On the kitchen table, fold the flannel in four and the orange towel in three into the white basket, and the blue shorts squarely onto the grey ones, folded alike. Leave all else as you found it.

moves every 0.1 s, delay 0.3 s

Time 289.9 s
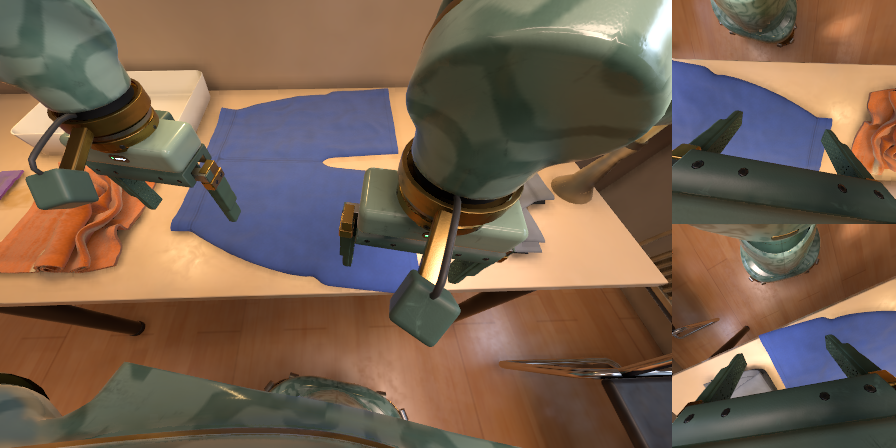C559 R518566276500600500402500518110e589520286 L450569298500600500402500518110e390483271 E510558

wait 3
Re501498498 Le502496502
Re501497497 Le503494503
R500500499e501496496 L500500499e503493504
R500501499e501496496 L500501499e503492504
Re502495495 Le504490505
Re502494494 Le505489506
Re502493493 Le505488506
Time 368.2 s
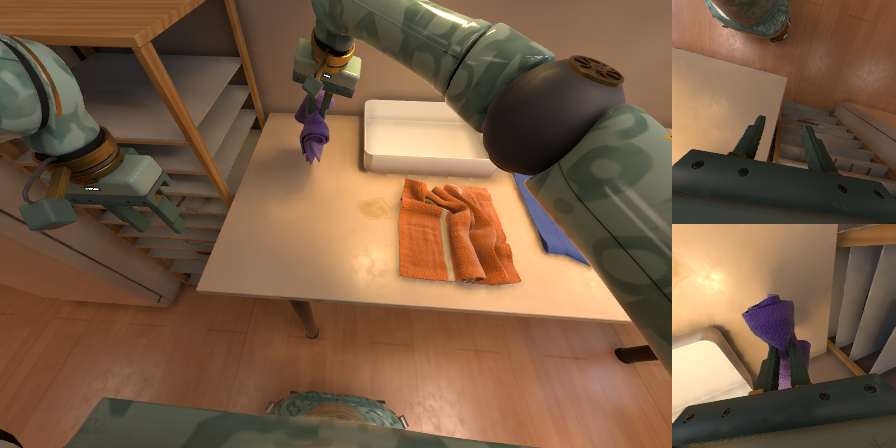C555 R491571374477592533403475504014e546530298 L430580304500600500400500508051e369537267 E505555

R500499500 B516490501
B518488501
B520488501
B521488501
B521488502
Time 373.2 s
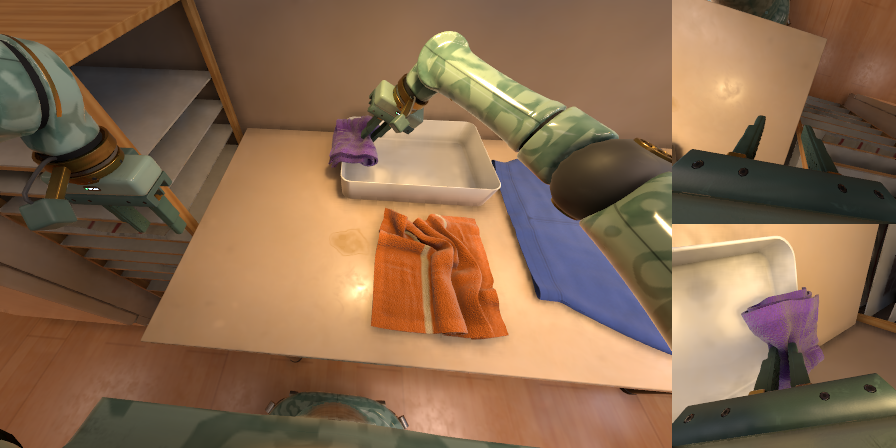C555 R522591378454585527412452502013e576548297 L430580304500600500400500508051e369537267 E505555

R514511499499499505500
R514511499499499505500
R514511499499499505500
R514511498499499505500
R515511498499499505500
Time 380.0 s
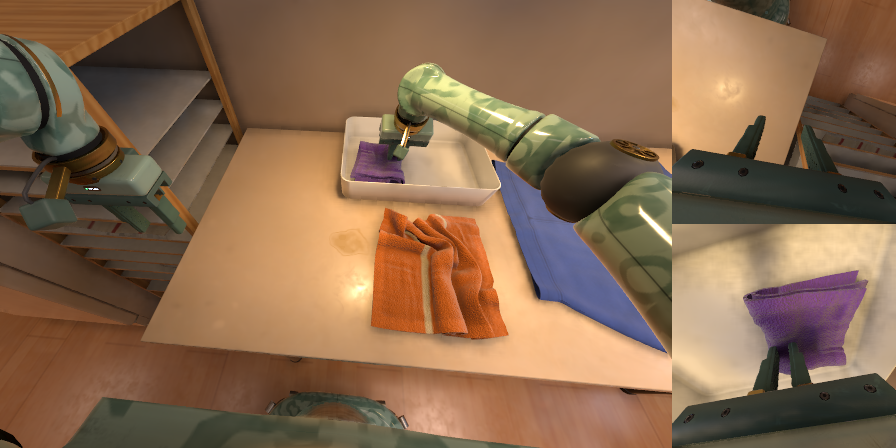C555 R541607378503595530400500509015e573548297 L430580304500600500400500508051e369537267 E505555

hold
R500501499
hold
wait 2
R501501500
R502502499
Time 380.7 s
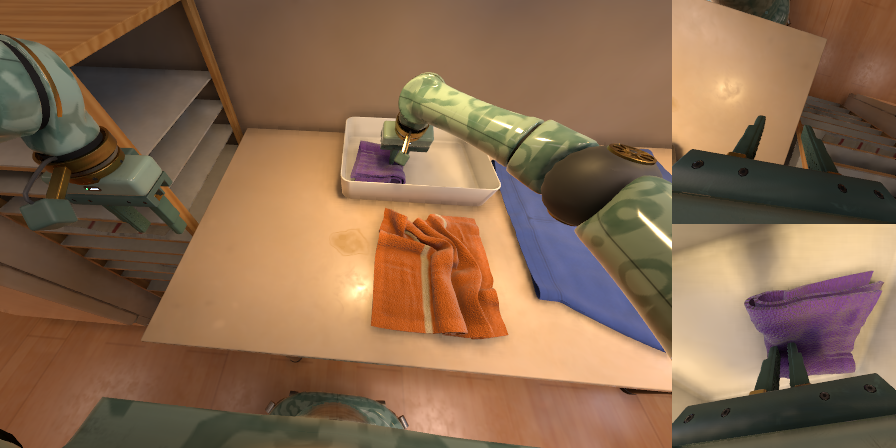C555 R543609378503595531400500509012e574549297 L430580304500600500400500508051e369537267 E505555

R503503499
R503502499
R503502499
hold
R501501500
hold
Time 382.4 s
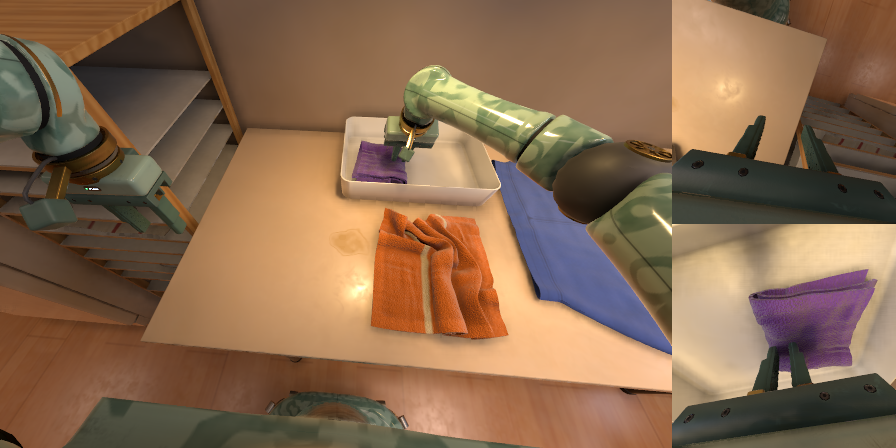C555 R544605377503595531400500509016e577547296 L430580304500600500400500508051e369537267 E505555

R511477485496499503505
R514477482496500503500
R516479479495500503504
R518481477495500503500
R519484476495500503500
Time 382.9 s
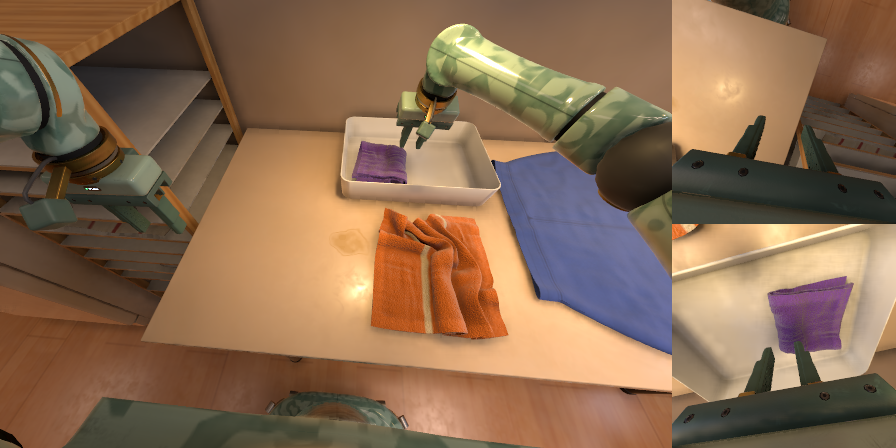C555 R548591372499596526400497508029e585541295 L430580304500600500400500508051e369537267 E505555

R517487479
R513491483497499501500
R507496490498499501500
R502498497499500501503
hold
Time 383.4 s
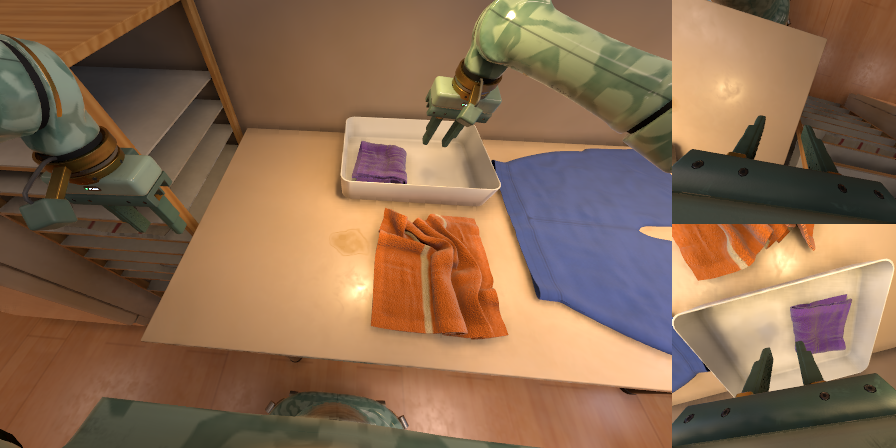C555 R557581361494598520401492509033e598536289 L430580304500600500400500508051e368537267 E505555

hold
R500500499
hold
hold
hold
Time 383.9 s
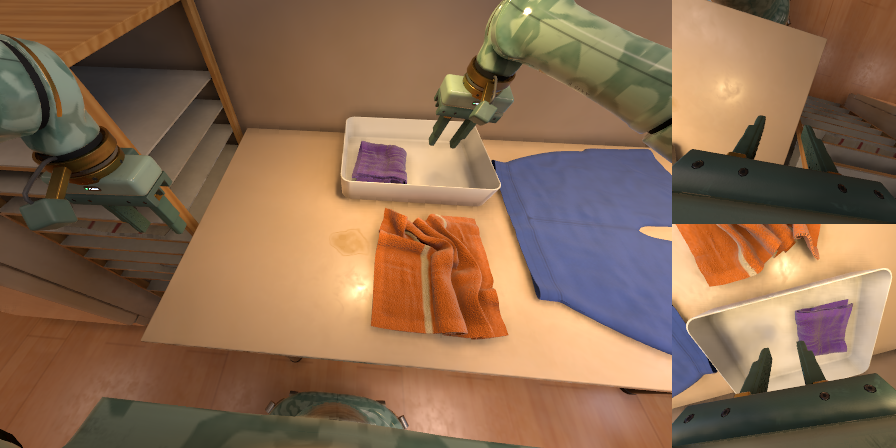C555 R559580358493598518401491508036e601536288 L430580304500600500400500508051e369537267 E505555

B496498500
B486493501
B472486501
B460480502
B454476502
B455477502
B462481501
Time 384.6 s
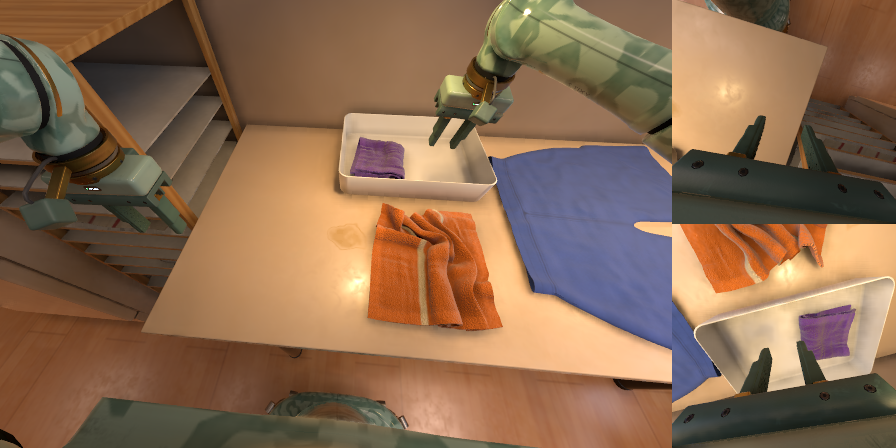C555 R559581358493598517401492508036e601536287 L430580304500600500400500508051e369537266 E505555

B475488501
hold
hold
hold
hold
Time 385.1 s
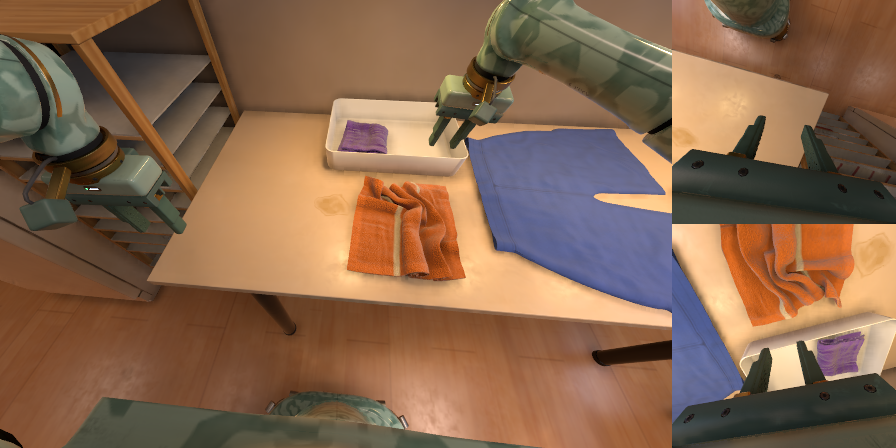C555 R559580358493598518401491508036e600536289 L430580304499600500400499508051e368537268 E505555

hold
hold
hold
hold
hold
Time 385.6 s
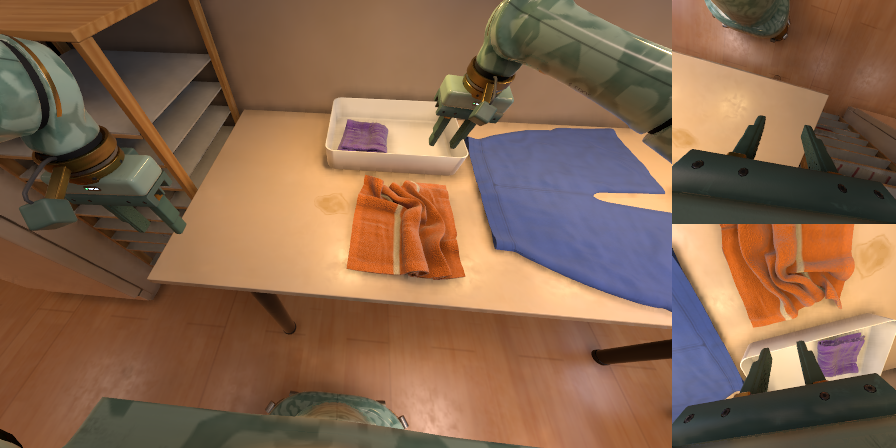C555 R559580358493598518401491508036e601536288 L430580304500600500400500508051e368537267 E505555

R500499496500497499500 L506500500500503500500
R501500491500493498500 L512501502500507500497
R502500486499489498500 L519502503500512500500
R502501483499486497500 L524503504500515500497
R502501481499485496500 L527504504500516500500
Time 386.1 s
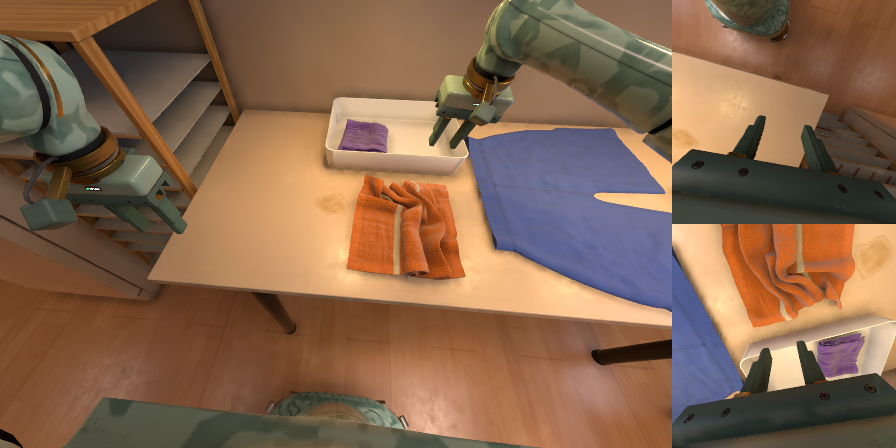C555 R559580358493598517401492507036e601536288 L431580304500600500400500510051e369537268 E505555

R502502481499484496500 L527504504500516499500
R502502481498484496500 L527504503500516499500
R502503481498485496500 L527505503501516499497
R502503481499485497500 L527505503501516500500
R502503481499484497500 L527505502500516500500
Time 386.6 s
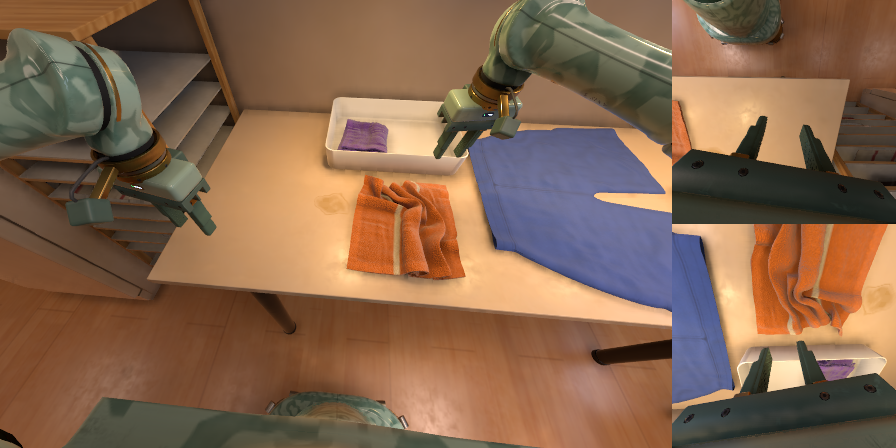C555 R560581349495599515402498482036e606537284 L443582306499600500407500536047e377540280 E505555

R502504481498485496500 L527505502500516500500
R502504480498485496500 L527506502500516499497
R502504480499485496500 L527506501500516499500
R502504480499485497500 L527506500500516499500e525513516
R502505480498484498500 L527507500501516500500e526514515
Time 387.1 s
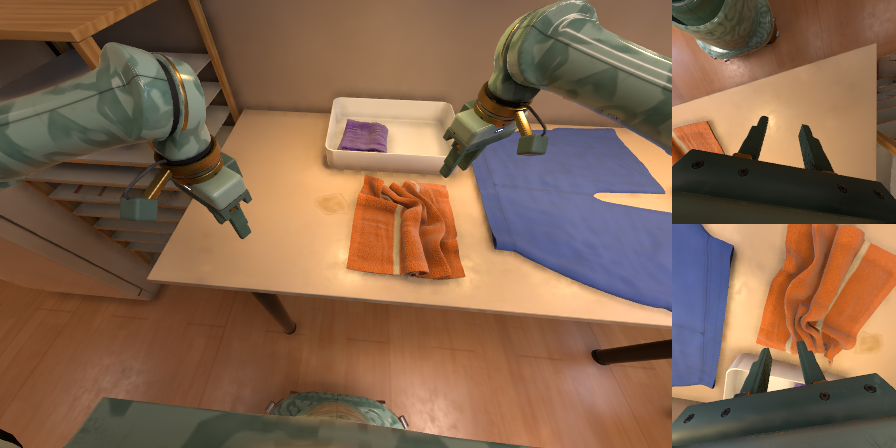C555 R560583339498599511411503454036e610538281 L458585308499600500421499562044e388543292 E505555

R502505481498484499500 L527507501501516500497e526513513
R503505480498484499500 L528507501500516499500
R504506479498484499500 L528508500500516499500
R504508479498484499500 L528508500500516500500
R503509479498484499497 L528509500500516500497
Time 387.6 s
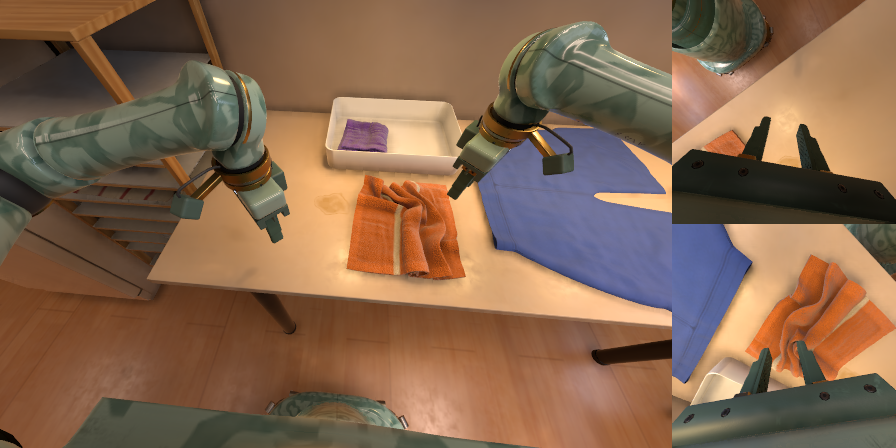C555 R561586329500600508428505430036e615540276 L473589308499600500444500583038e402549300 E505555

R503509479498484499500 L528509500501516499500
R503510480498484500500 L528510499501516499500e528517504
R502511480498484500500 L528510498500516499500e529518502
R502512481498485499500 L528511498500515500500e528517501
R500513482498485499500 L527512498501515500500
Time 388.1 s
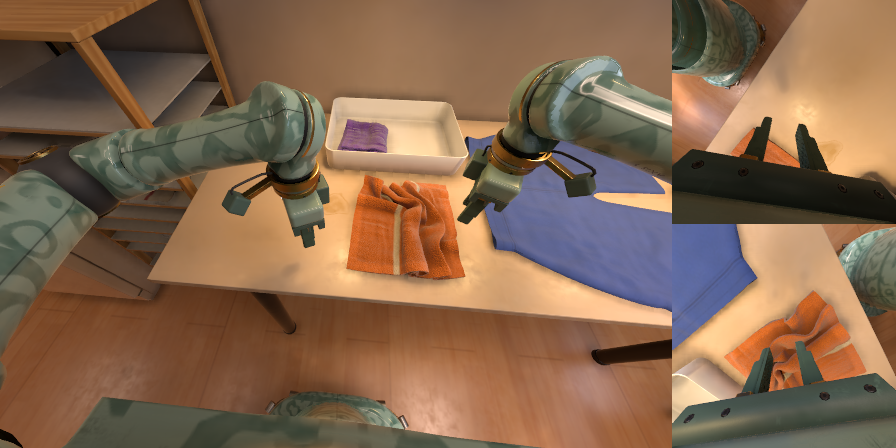C555 R563590318500600504453504412033e620543271 L488594309500600500471500596035e417556305 E505555

R499515483498485499500 L528514497501515499497
R499519484499488500500 L528515498500512499500
R499522486500492500500 L527517497500508500500
R499520489500495500500 L522515497501505500500e523517492
R500515492500496500500 L515511498501504499500
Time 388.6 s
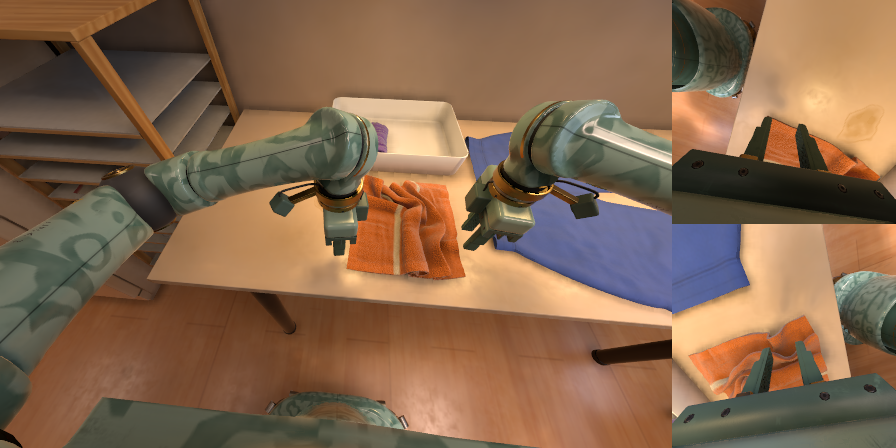C555 R564597308500600500480500402033e622548266 L503600308500600500500500600033e433564305 E505555

R499508496 L508506498
hold
L500500500500500500500
hold
hold
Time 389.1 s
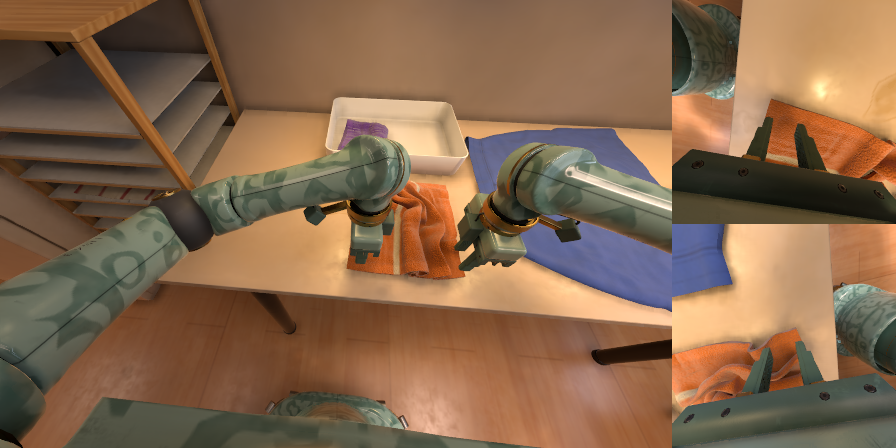C555 R563607303500600500490500401033e623553262 L513607307500600500510500599032e443572302 E505555

R500501499 L500500499
R501505498 L499504499
R502510497 L498509498
R502513497 L498512498
R502513498 L498512498
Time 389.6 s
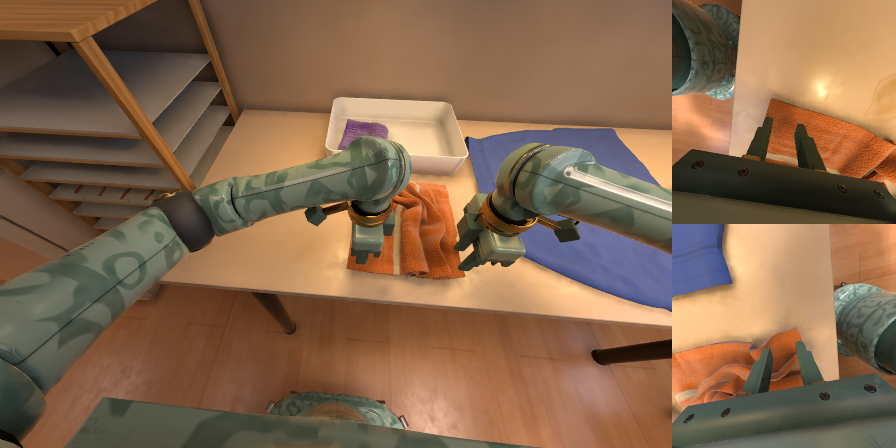C555 R563607303500600500490500401033e623553262 L513607307500600500510500599032e443572302 E505555

R501509498 L498508498
R500504499 L499505499
R500502499 L500503499
R500502500 L500502499
R500502500 L500502500
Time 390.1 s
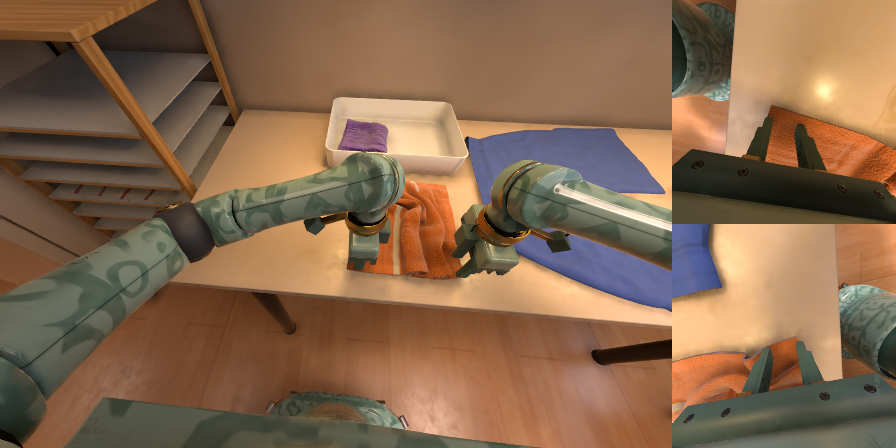C555 R564613302500600500490500401033e624556260 L512612306500600500510500599032e442576300 E505555

R499502500 L500503500
R499502499
R500502500
hold
hold
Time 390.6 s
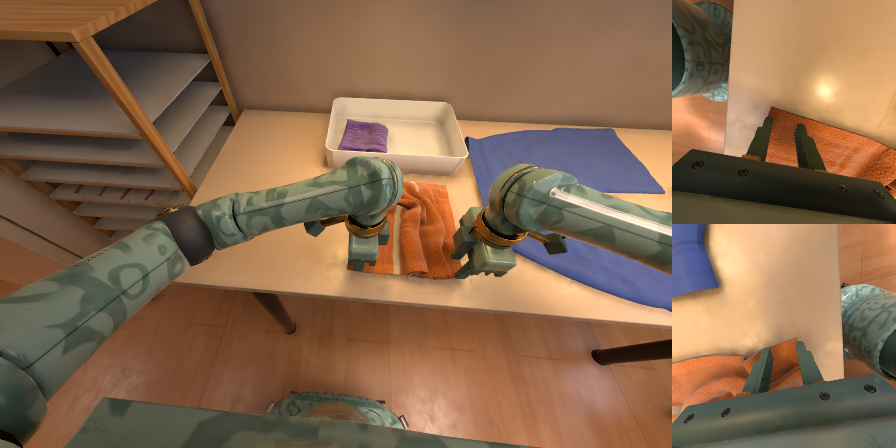C555 R564614302500600500490500401033e624557261 L513614306500600500510500599032e442577299 E505555

R500500500500500500495 L500502500500500500496
R500501501
R500502501500500500496 L500502500500500500496
R500502501 L500502501
R501502502500500500495 L500502502499500500496
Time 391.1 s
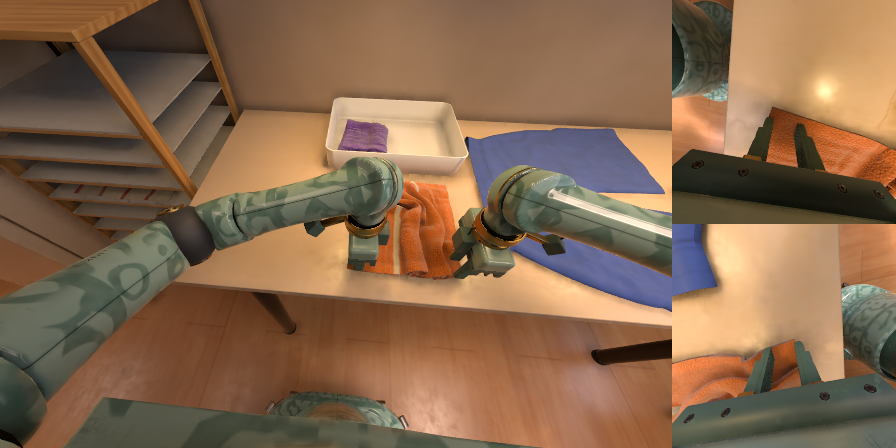C555 R564615302500600500490500401028e624557260 L513614306500600500510500599028e442577299 E505555

hold
R500502502500500500496 L500502502500500500495
R500502502 L500503503
R500502502500500500496 L500502502500500501495
R500502503 L500502502
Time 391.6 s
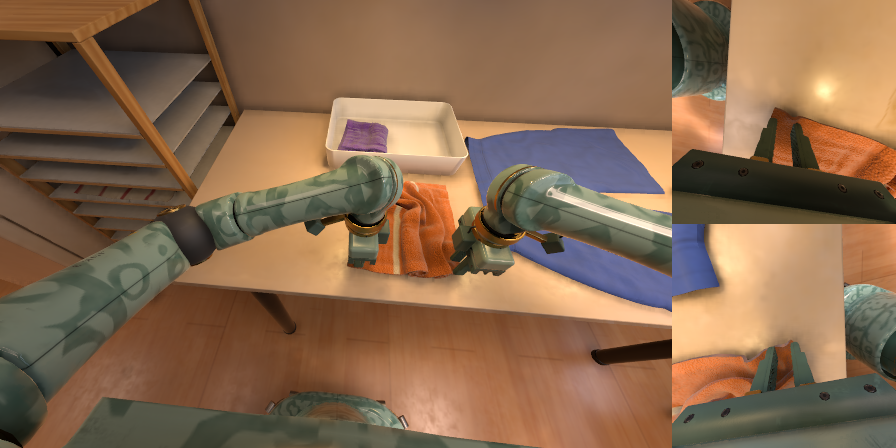C555 R564615303500600500490500401020e623557261 L513614307500600500510500599021e442577299 E505555

R501502502500500500497 L500503502500500500496
R501502502
R501502502500500500497 L499502502500500500497
R501502503 L499502503
L500503502500500500495
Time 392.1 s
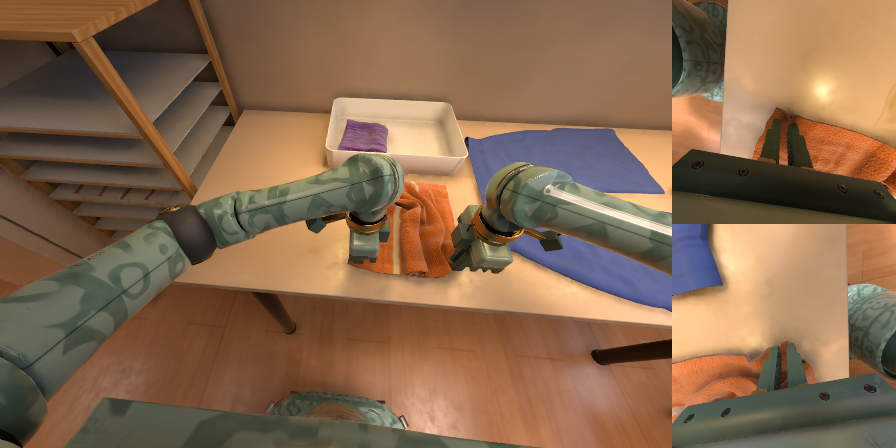C555 R564615304500600500490500400009e623558261 L513614308500600500510500599009e443577300 E505555

R500503502 L500503502
R500502502 L500502502
hold
R500503501500500500490
L499503501
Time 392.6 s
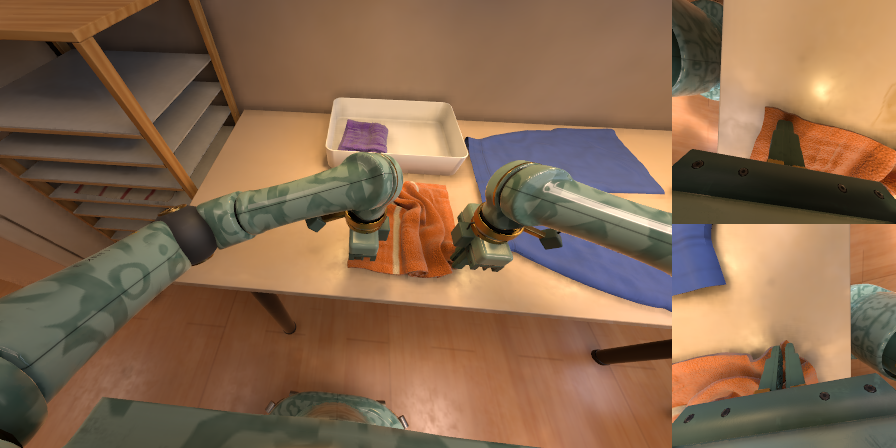C555 R564615305500600500490500400006e623558262 L513614309500600500510500599000e443577300 E505555

hold
hold
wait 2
R501499502501500500500 L497499502
R501495503 L493495504501500501500
R501491505502500500500 L490490507502500500500
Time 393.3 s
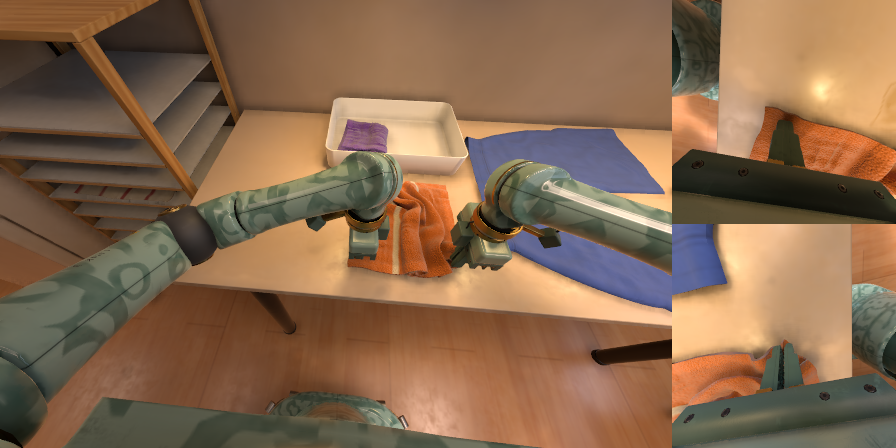C555 R564615305500600500490500400004e623558262 L513614309501600500510500599000e443577299 E505555

R501486506502500499500 L487485508502500500500
R501484507502500499500 L486484509502500500500
R501485508503500499500 L487486509502500500500
R500491504502500500500 L492491505
hold
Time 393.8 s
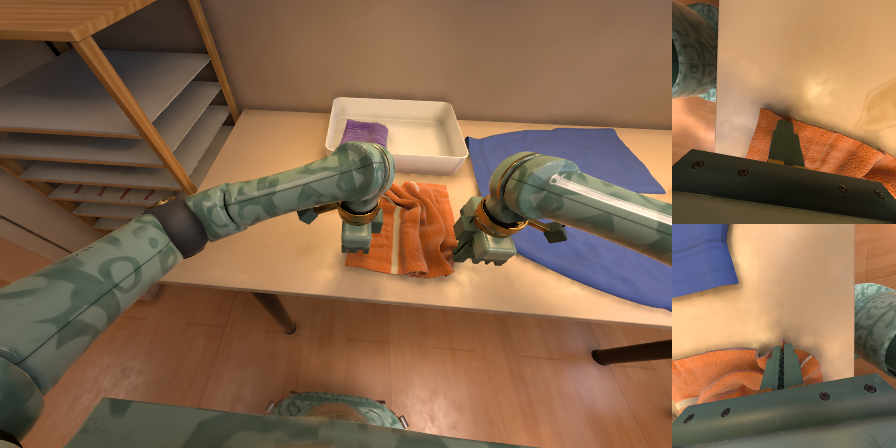C555 R565611307500600502490502401003e623556262 L509610312500600502510498599000e439574301 E505555

hold
hold
L504501497499500500515
L509503495499500500531
L511504494499500500500
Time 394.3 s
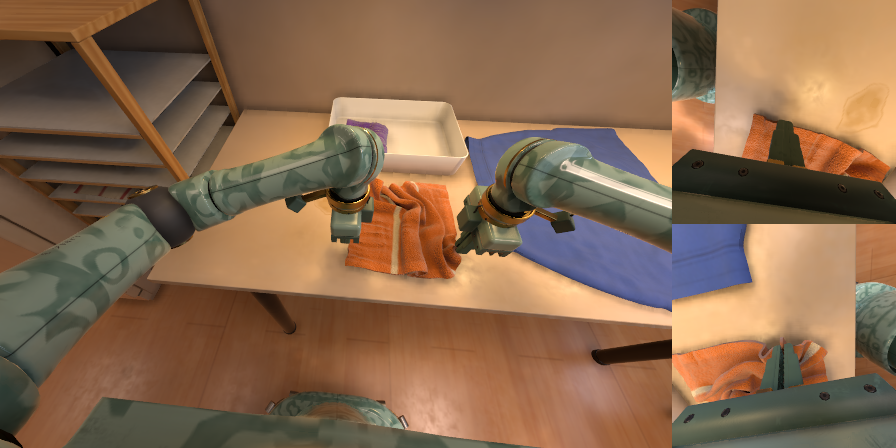C555 R565607309500600505490505401003e623554263 L505606314500600504510496599000e435570303 E505555

L510504493498500500515
L510504493498500500500
L510503494
L506502496499500500500
L502500499
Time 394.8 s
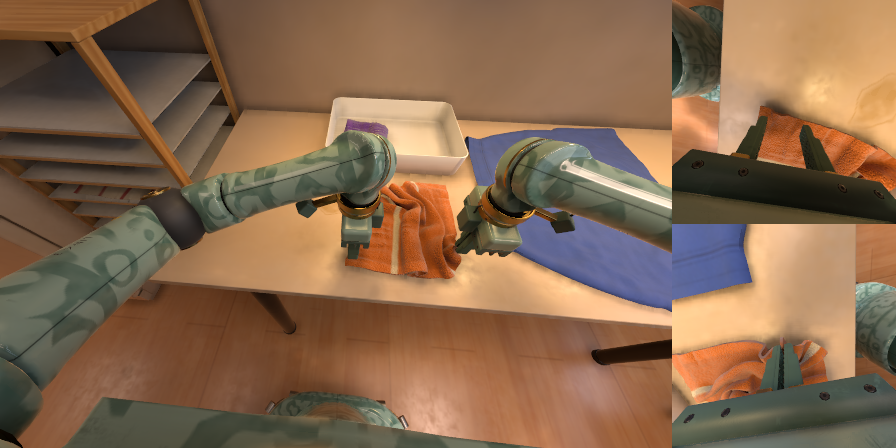C555 R565607309500600505490505401003e623554263 L510608311500600501510499599046e439571303 E505555

hold
hold
L500500499
L500504499
L499509500
L499511500
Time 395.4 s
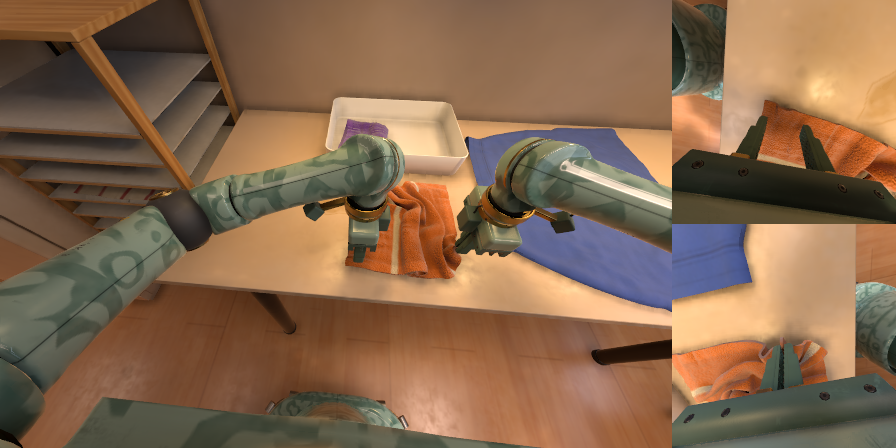C555 R565607309500600505490505401003e623554263 L512608310500600500510500599046e442571302 E505555

L500510499
L500507499
L500504500
L500504500
R500499500
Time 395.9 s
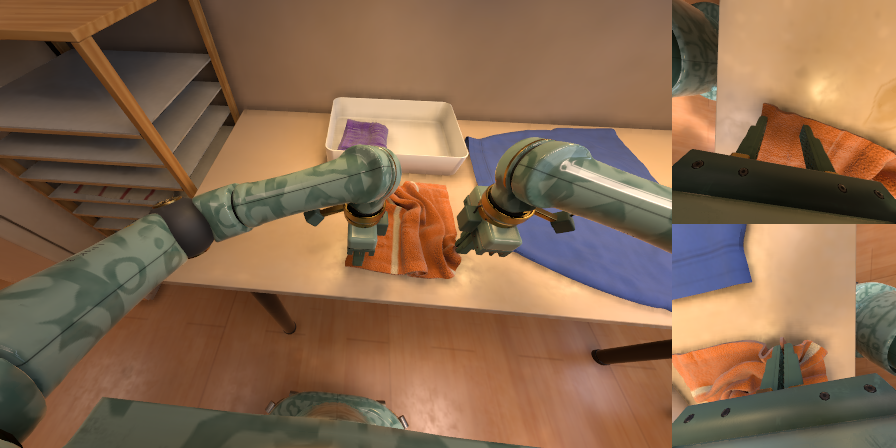C555 R565607309500600504490505401003e623554263 L512613310500600500510500600046e442574301 E505555

hold
hold
hold
L499503499500500500495
L499503500
hold
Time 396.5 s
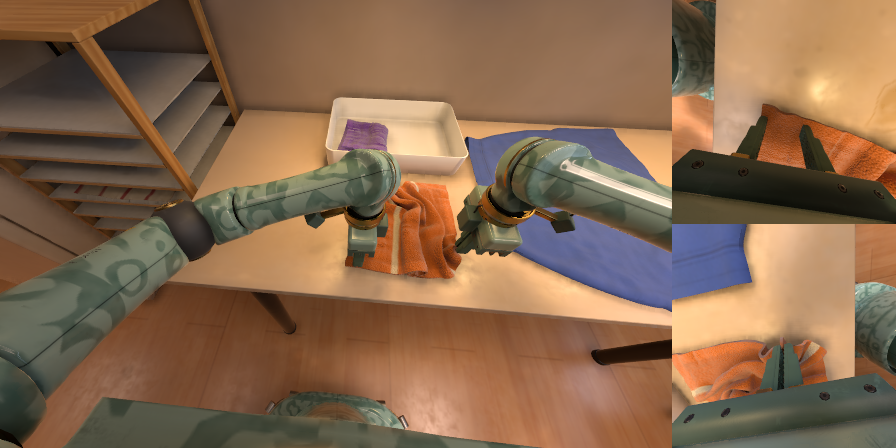C555 R565607309500600505490505401003e623554263 L512614311500600500510500599046e442575300 E505555

hold
L500503500499500500495
hold
hold
hold
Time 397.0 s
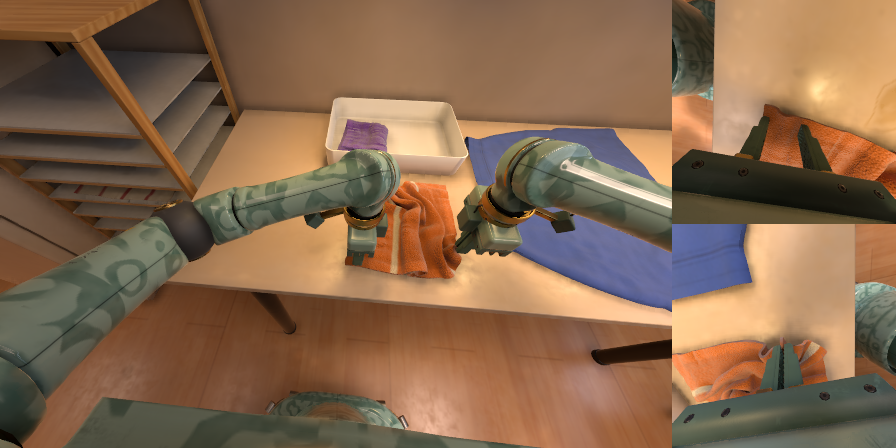C555 R565607309500600505490505401003e623554263 L512614311500600501510499599036e442575300 E505555

L500502500500500500496
hold
L500503499
hold
L500503500499500500495
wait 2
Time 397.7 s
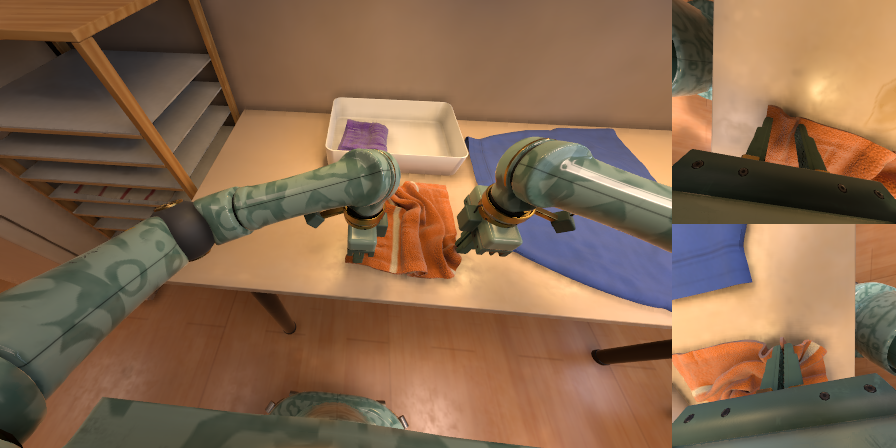C555 R565607309500600505490505401003e623554263 L512614311500600501510499599032e442575300 E505555

hold
L500503500500500500495
hold
hold
hold
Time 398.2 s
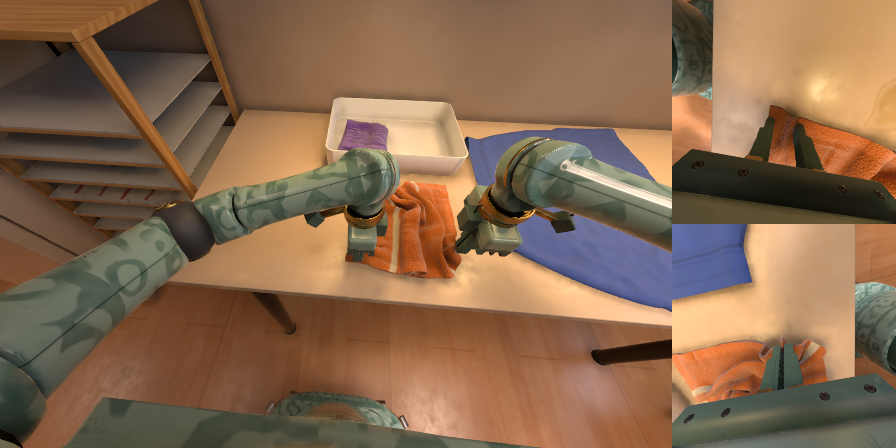C555 R565607309500600505490505401003e623554263 L512614311500600500510500599023e442575300 E505555

L500503500499500500496
hold
hold
hold
L500503500500500500494
hold
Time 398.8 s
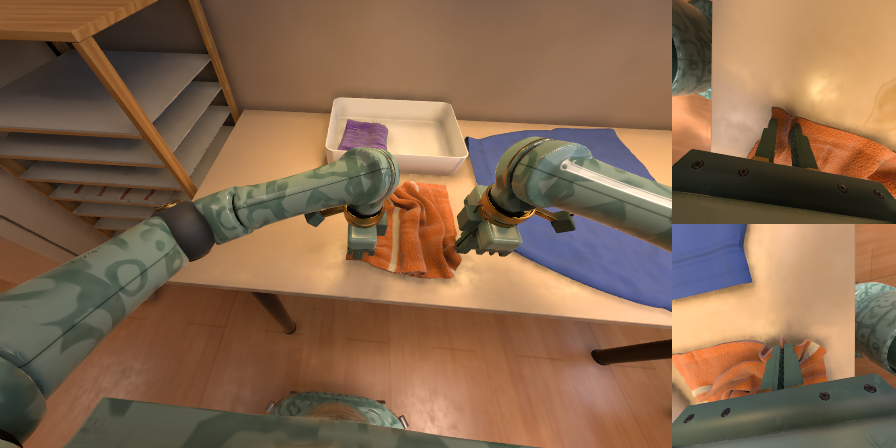C555 R565607309500600505490505401003e623554263 L513614311500600500510500599019e442575300 E505555

hold
hold
L499503500500500501496
hold
hold
hold
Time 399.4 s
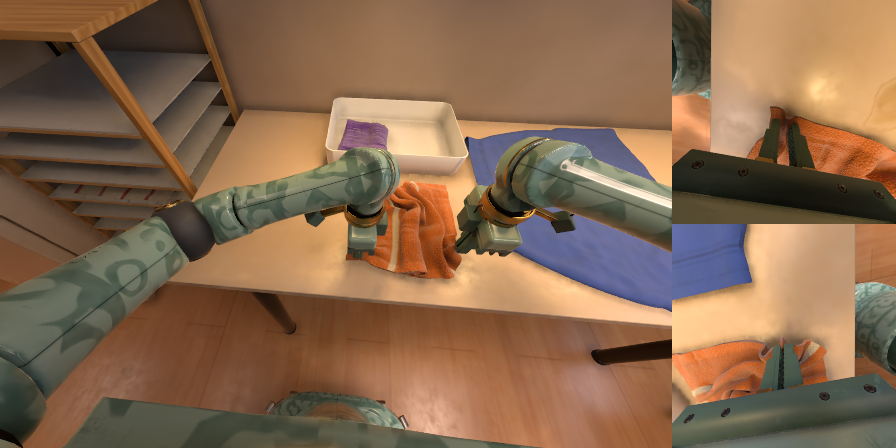C555 R565607309500600505490505401003e623554263 L513614312500600500510500599011e442575300 E505555

L500503500499500500497
L500503500499500500497
L499503500500500500500
hold
hold
hold
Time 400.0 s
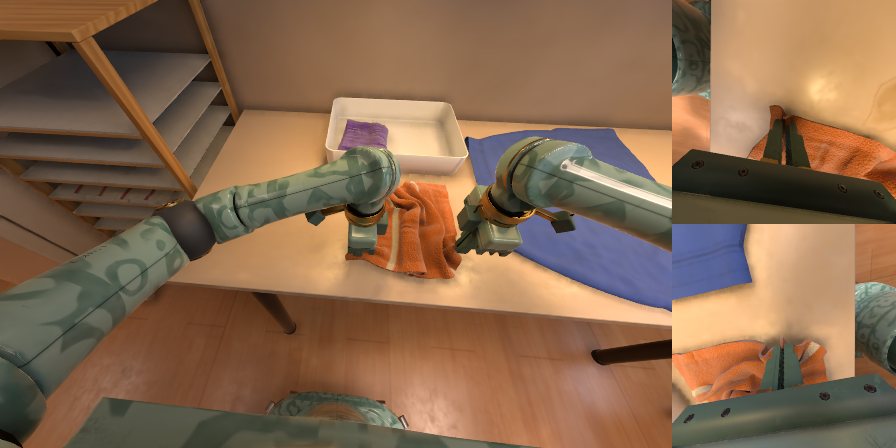C555 R565607309500600505490505401003e623554263 L513614312500600500510500599007e442575300 E505555

L500504501
hold
L499503500
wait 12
L499504500
hold
L499503500
hold
hold
hold
hold
hold
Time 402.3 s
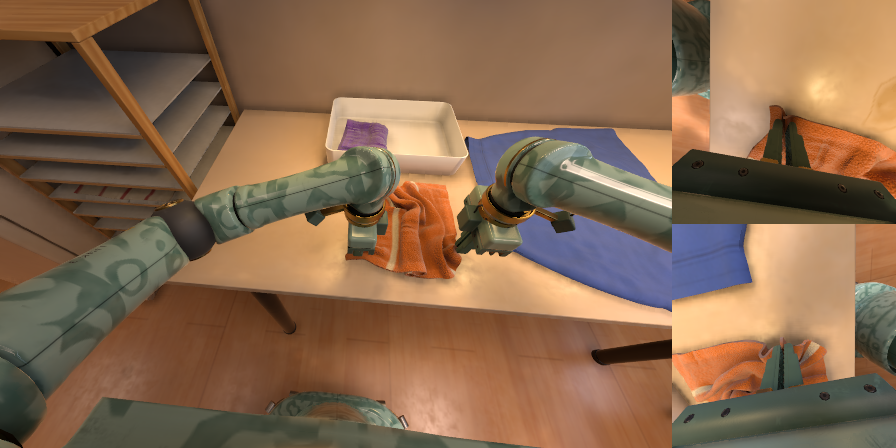C555 R565607309500600505490505401003e623554263 L513614312500600500510500599007e442575300 E505555

hold
L499504500
hold
L499503500
hold
hold
hold
hold
hold
hold
L499504500
hold
L499503500
hold
hold
hold
hold
hold
hold
L499504500
hold
L499503500
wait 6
L499504500
hold
hold
R500498500 L497500502
R500496501 L495495503501500500500
R500492502501500500500 L492489505502500500500
R500490503502500500500 L490483506503500500500
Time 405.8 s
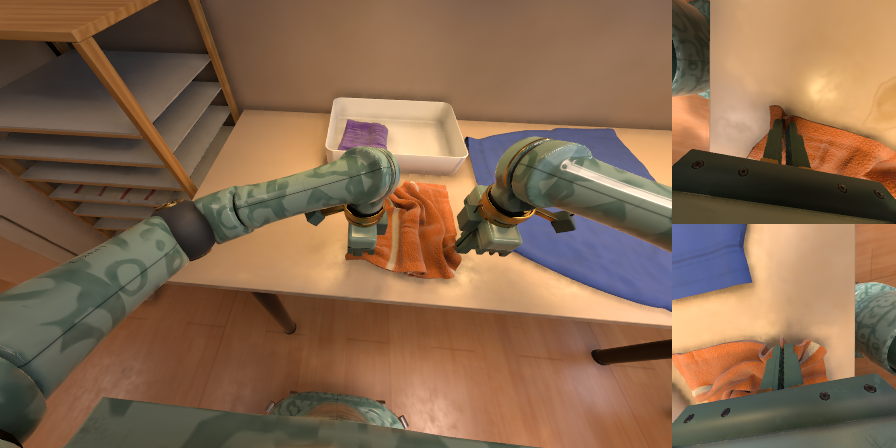C555 R565607309500600505490505401003e623554263 L513613312500600500510500599007e442575300 E505555

R500489503 L489481508503499500500
R500489504501500500500 L489483508503499500500
R500489505502500499500 L488484508503500500500
R501488505503500499500 L487485509503500500500
R501488505503500500500 L486486509503500500500
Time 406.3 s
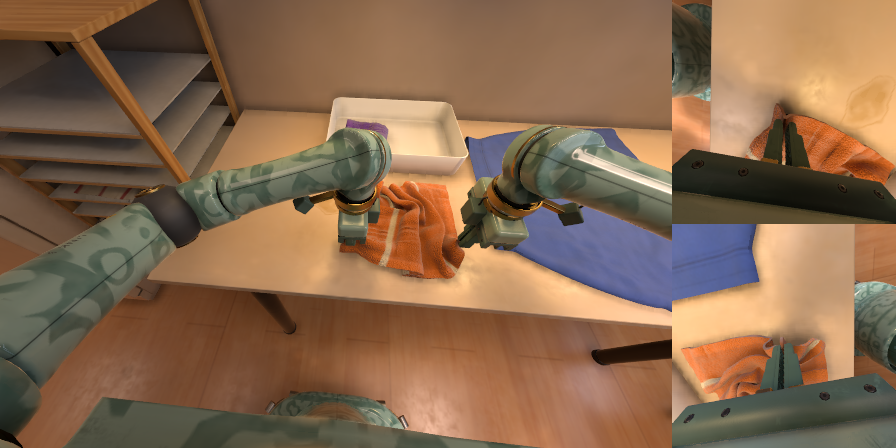C555 R565603310500600506490506401003e623552264 L508606315500600504509496599006e438570303 E505555

R501488507503500500500 L485486510503500500500e488494501
R500487508503500500500 L485487510503500500500
R500487508503500500500 L484488510503500500500
R501487509503500499500 L484488510503500500500
R501487509503500499500 L484488511503500500500
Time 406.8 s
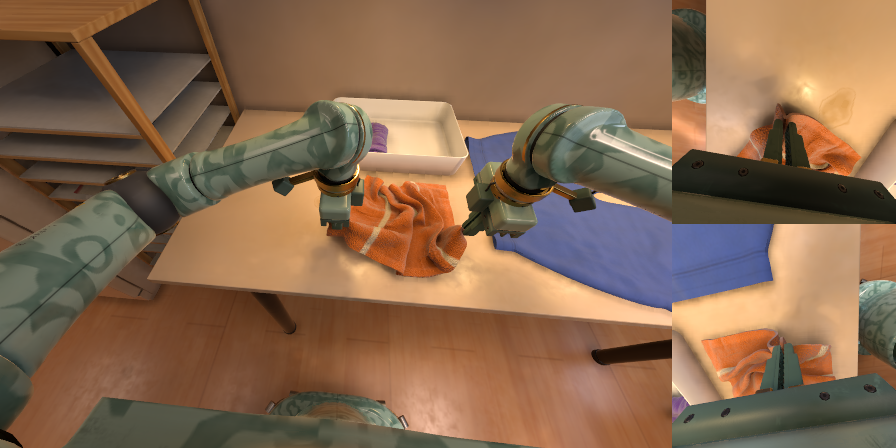C555 R566596314501599511490511401003e623549265 L501599320501600510510490599006e431565305 E505555

R500487509503500500500 L484488510503500500500
R500486509503500500500 L485488510504500500500
R501487509503500500500 L485487511504500500500
R501487509504500500500 L485487511504500500500
R501487508504500499500 L486487510504500500500
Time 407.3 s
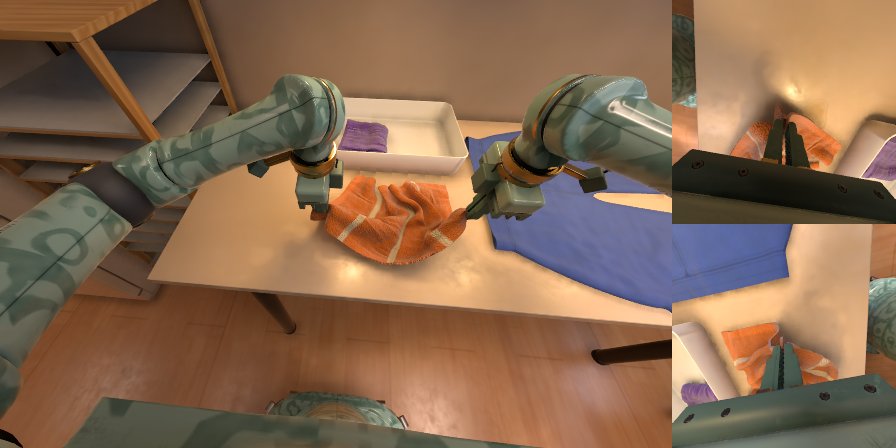C555 R566590319501599516490516402003e622546267 L492593326501599515510485598006e424561305 E505555

R501487508504500499500 L486487510504500500500e490498498
R501487509504500500500 L486487511503500500500
R501487510504500500500 L486487511503500499500
R501486510504500499500 L486487511504500500500
R500486509504500499500 L486487511504500500500
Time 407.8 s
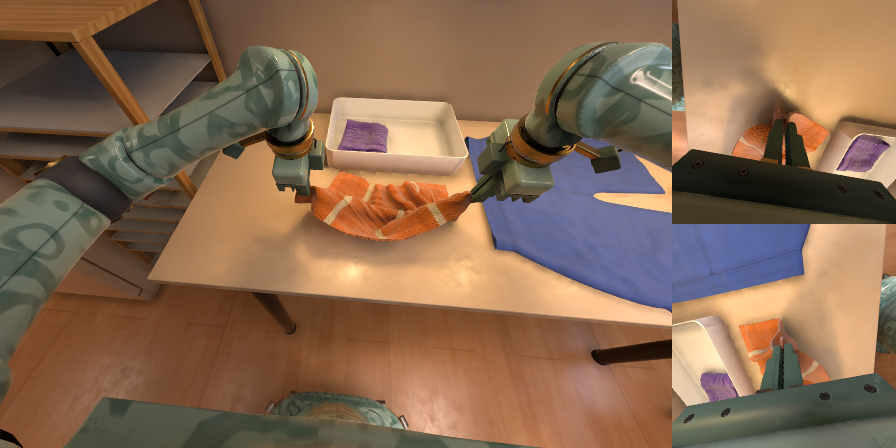C555 R567583324502597522491522403003e622543268 L485586332502597522510478597006e417558305 E505555

R501486509504500500500 L486486511504500500500
R501487510504500500500 L486486511504500500500
R501487510504500500500 L486487511504500500500
R501487510504500499500 L487488511504500499500
R501489508504500499500 L489489509504499499500
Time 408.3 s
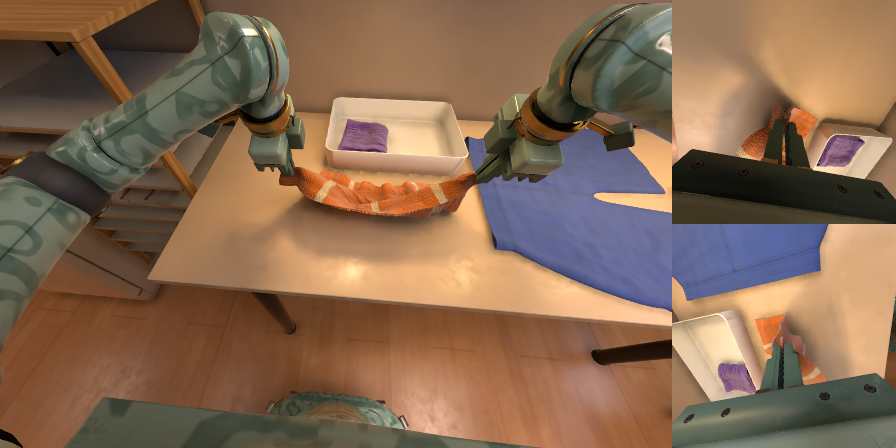C555 R567576329503596529491529405003e621541270 L477579339502596529510471595006e412555304 E505555

R500492505503500500500 L492492506
R500495502 L496495502501500500500
hold
hold
L500500500
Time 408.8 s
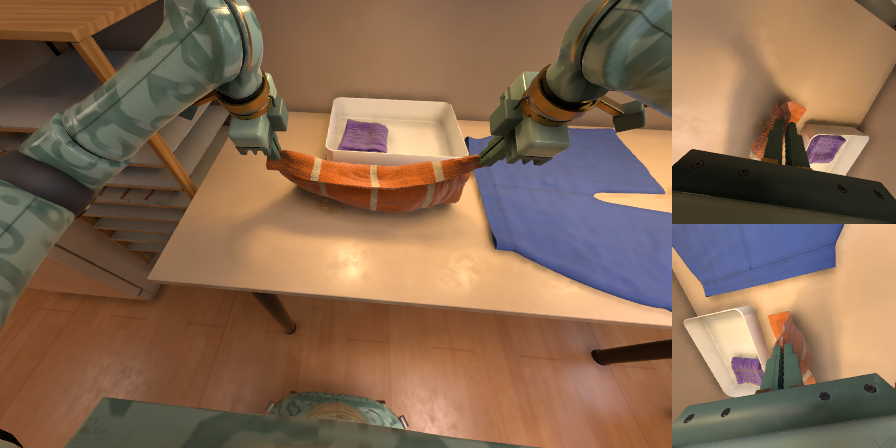C555 R568570334503594534491534407003e620539271 L472574343503594534509466594006e408554302 E505555

hold
hold
hold
hold
hold
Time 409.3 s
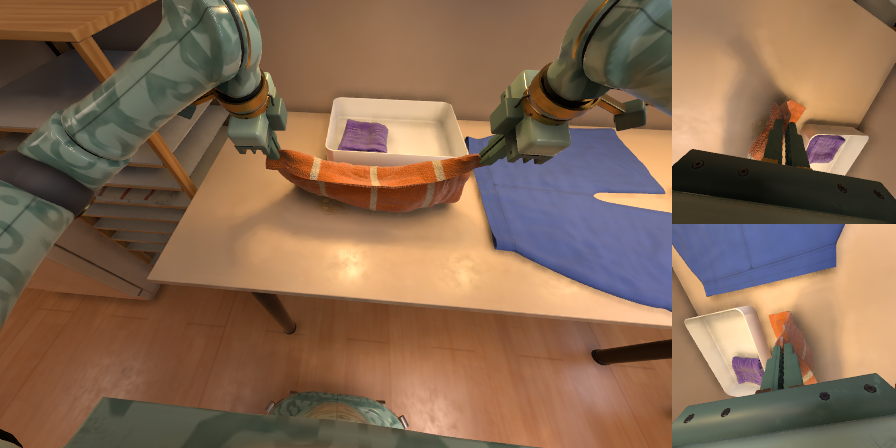C555 R568570334503594534491534407003e620539271 L472574344503594534509466594006e408554302 E505555

hold
R500499500
hold
hold
R500496502502500500500 L499496502502500500500
